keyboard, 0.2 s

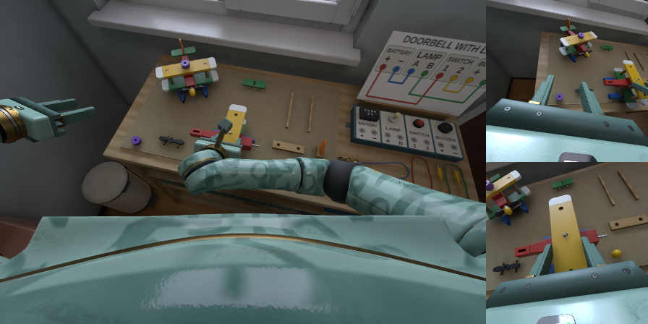R -44 496 294, 18 65 74, 97 0 -23, 55. L -397 378 315, 34 57 75, 91 -1 -41, 50. Base. Camera 1419, 0 91 41, 100 0 0

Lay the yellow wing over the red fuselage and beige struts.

R> a1 f1 x10
